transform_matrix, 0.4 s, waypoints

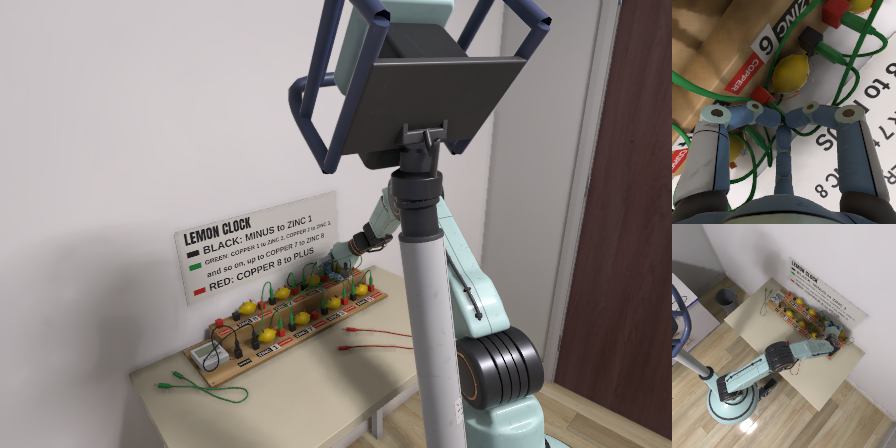R 663 -173 104, 71 32 -62, 57 24 78, 8, tips 0 -13 128, 10 5 128, -10 6 128. Base. Camera -300 563 697, 72 -60 -34, -65 -76 -4
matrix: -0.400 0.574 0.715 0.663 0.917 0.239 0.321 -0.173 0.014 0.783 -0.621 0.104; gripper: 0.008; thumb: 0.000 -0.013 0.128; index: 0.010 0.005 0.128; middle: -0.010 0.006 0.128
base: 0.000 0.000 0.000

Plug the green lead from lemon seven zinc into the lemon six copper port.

matrix: -0.404 0.569 0.716 0.663 0.915 0.241 0.325 -0.174 0.012 0.786 -0.618 0.106; gripper: 0.025; thumb: 0.000 -0.020 0.133; index: 0.018 0.010 0.132; middle: -0.018 0.010 0.132
